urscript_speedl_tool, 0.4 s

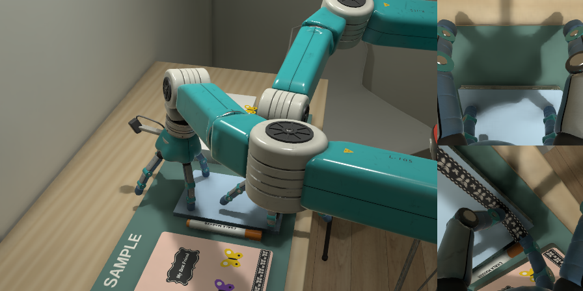R 102 590 637, 0 100 0, -24 1 -97, 23, tips 0 -16 123, 94 0 111, 0 20 122, -94 0 111. L -88 587 727, -16 99 4, -50 -12 86, 126, tips 0 73 123, 73 0 123, 0 -73 123, -74 0 123. Camera 625, 0 57 82, 100 0 0

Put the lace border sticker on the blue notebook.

speedl(in_tool([0.001, 0.004, 0.000, 0.00, 0.00, 0.00]), a=5) # right
rq_move(207) # right
set_thumb([0.000, 0.000, 0.000]) # right
set_index([0.000, 0.000, 0.000]) # right
set_middle([0.000, -0.010, 0.004]) # right
set_ring([0.000, 0.000, 0.000]) # right
speedl(in_tool([0.000, 0.000, 0.000, 0.00, 0.00, 0.00]), a=5) # left
rq_move(0) # left
set_thumb([0.000, 0.000, 0.000]) # left
set_index([0.000, 0.000, 0.000]) # left
set_middle([0.000, 0.000, 0.000]) # left
set_ring([0.000, 0.000, 0.000]) # left
